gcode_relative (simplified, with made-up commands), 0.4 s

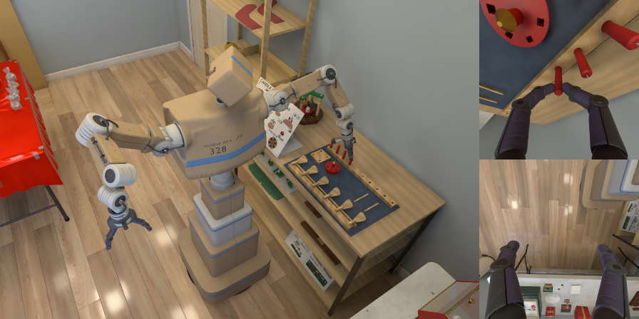R 288 -520 347, 0 0 -100, 0 100 0, 126, tips 0 -74 146, 0 74 147. L 222 688 85, 26 27 -93, -71 70 0, 8, tips 0 12 146, 0 -13 146. Base. Camera 1035 -532 1417, -59 36 -72, 51 86 2

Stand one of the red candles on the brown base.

T2 G91 G1 X0.7 Y-0.3 Z12.3 A0.0 B0.0 C0.0 S0.0
